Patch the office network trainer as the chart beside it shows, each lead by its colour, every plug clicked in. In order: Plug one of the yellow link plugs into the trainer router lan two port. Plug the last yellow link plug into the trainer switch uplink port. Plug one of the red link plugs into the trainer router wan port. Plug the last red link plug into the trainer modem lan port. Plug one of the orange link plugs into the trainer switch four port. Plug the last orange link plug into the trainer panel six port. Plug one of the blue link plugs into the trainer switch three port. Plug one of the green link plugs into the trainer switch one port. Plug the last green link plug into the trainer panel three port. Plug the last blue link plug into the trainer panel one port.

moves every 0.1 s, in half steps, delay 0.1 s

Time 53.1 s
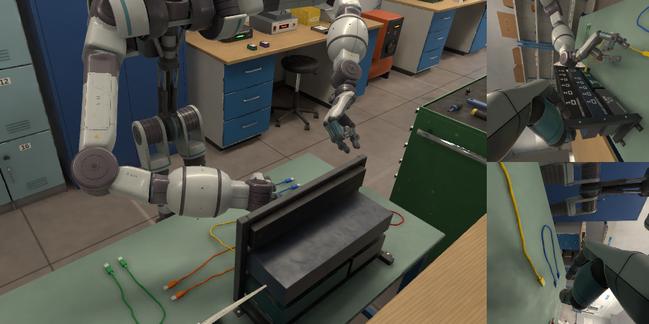C535 R539715515567558546448494585013t522535653i523581655m509554593e411660461 L594661511545563437578507563012t522465653i523419655m509446593e598572660

R507516509498496499500 L520490505
R507516509498494499500 L520490505
R506516510500494500500 L521492508
R507518511500496500500 L521492508
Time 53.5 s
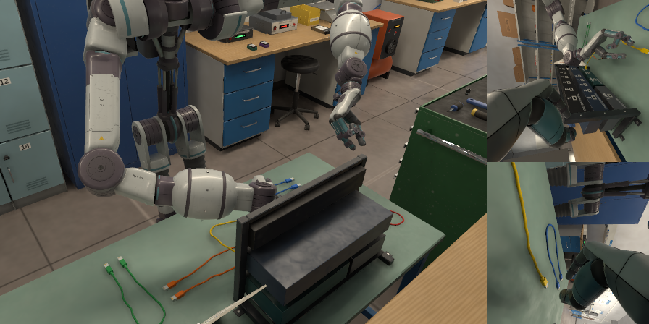C535 R540719517566558548444495583013t522535653i523581655m509554593e414661463 L598659513546563437577507563012t522465653i523419655m509446593e597569661

R507516511500496500500e519504504 L521492508503500499500e495508516
R508516507500496500500 L530482508e494514522
R497542510501496503500 L560478524e489528542
R505528499 L598430528e478526561
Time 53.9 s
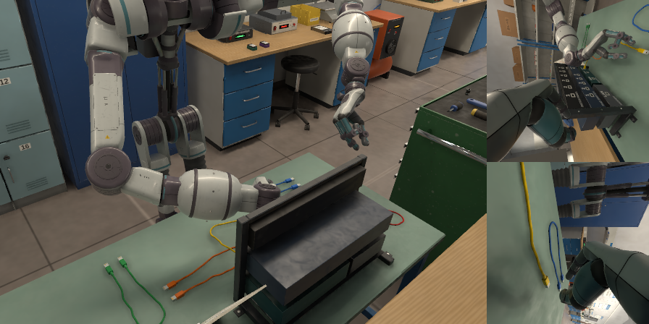C535 R540724520564558551442493581013t522535653i523581655m509554593e418663464 L601660514545564438578507563012t522465653i523419655m509446593e596571664

R500520500 L605448539503500499500e481538552
R496514507 L589466534e486540538
L566474523e491528523
L544480512e495516513
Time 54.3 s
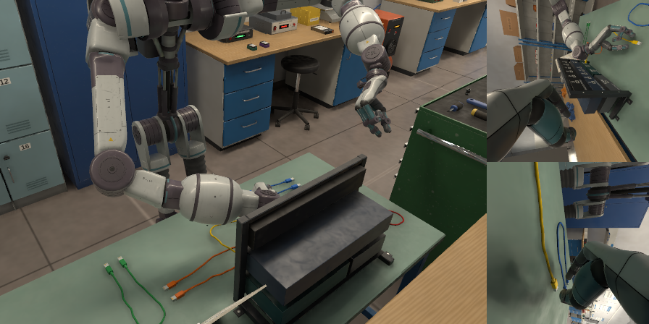C535 R541727520564558550441495581013t522535653i523581655m509554593e418664465 L621649521545564438578506562012t522465653i523419655m509446593e593579673

L521492503
L506498501
hold
hold
